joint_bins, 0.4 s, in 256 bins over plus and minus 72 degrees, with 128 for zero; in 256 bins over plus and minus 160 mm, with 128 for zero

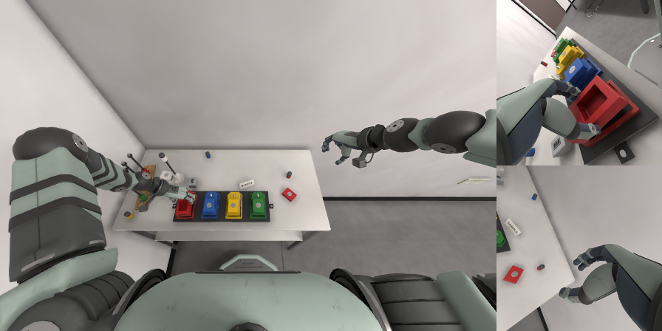R joints 169 48 6 126 24 -7 -53, 450 -271 1131, 0 0 -100, 91 42 0, 43, tips 13 11 104, 20 67 106, 6 67 105, -8 34 55. L joints 106 31 -11 94 -38 -24 -106, 400 282 862, -1 0 -100, -8 100 0, 51, tips 13 -8 104, 20 -71 105, 5 -71 105, -8 -36 47. Torso joints 835. Base. Head 0 56. Camera 126 0 1556, 56 0 -83, 0 -100 0

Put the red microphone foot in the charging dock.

128 128 128 128 128 128 128 138 128 128 128 128 128 128 128 128 128 128 128 128 127 126 128 126 127 124 125 114 128 128 128 128 128 128 128 128 128 128 128 128 128 128 128 128 128 128
